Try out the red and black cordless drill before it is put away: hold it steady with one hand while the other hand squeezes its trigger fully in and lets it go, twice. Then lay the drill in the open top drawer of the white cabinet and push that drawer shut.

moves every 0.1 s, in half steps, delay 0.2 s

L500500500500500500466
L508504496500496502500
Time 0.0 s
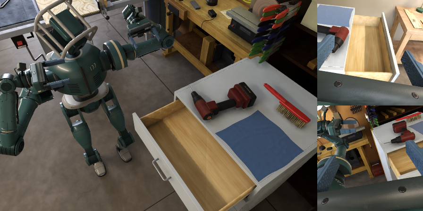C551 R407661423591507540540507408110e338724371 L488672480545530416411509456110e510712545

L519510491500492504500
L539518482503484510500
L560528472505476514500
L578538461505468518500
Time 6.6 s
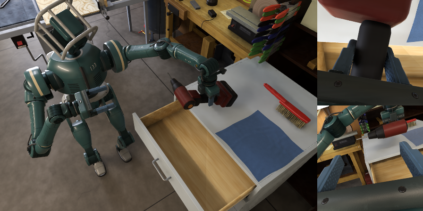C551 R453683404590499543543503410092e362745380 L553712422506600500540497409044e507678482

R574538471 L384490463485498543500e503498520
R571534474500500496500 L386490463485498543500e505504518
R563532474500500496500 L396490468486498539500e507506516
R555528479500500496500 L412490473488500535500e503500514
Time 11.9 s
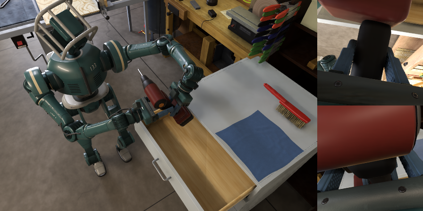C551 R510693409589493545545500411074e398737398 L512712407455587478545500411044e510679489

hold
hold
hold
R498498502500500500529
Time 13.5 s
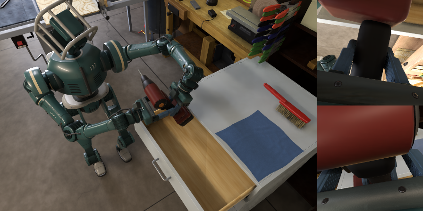C551 R510693409589493544544500410092e398737397 L512712407455587478545500411044e510679489

hold
hold
R486498495
R469500488e484518493
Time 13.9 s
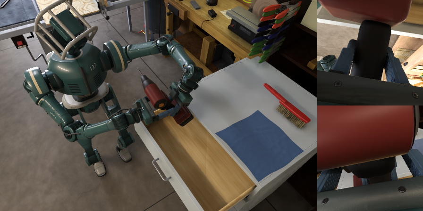C551 R510693409589493544544500410092e398737397 L512712407455587478545500411044e510679489

R446502475 L498490502502500500500
R426504467 L498492502502502498500
R409506456 L500494500498510492500
R399506450 L500498496495516484500
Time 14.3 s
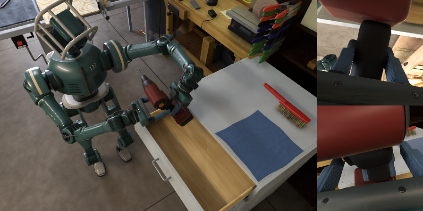C551 R502694405589493544544500410092e391742394 L512712407456587478545500411044e510679489

R392506445 L502502492491524477500
R388508443 L502504492488528473500
R386508443e425530481 L503506490488530471500
R384508441 L503506490488532469500
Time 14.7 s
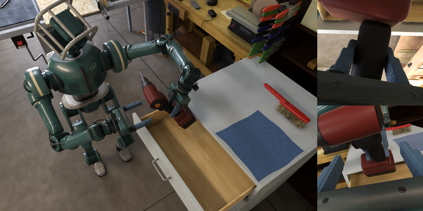C551 R481696394590493544544500410092e375749387 L513714405465591477530488405044e510678489

R384508441 L503506488488532467500
R386506441 L503504488488532467500
R392506445500498500500 L503502488488532469500
R405506452 L501502488488532469500
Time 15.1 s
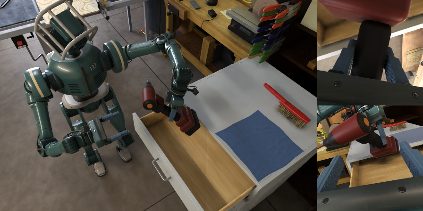C551 R457698381590493544544500410092e358753384 L514718402483595472502472404044e510677491

R428504464 L501502488488532467500
R453502479 L501502488488532467500
R475500490 L503502486486532467500
L501504486486530467500e509512513
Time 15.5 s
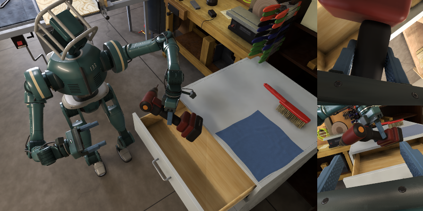C551 R440699372589493544545500410092e348754383 L515721399498593464470465411044e510677494

L501504488488530469500e509512513
L499510490490528471500e507510512
L500522492493520476500e505508510
L498536496495512484500e500500506
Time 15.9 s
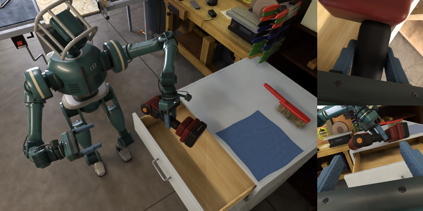C551 R438700371589493545545500411092e347754383 L516724395509588453442466426044e512680497

L502548500500506492500e498496502
L506556506e500502500
L511558511e500500502
L519556517e500498504
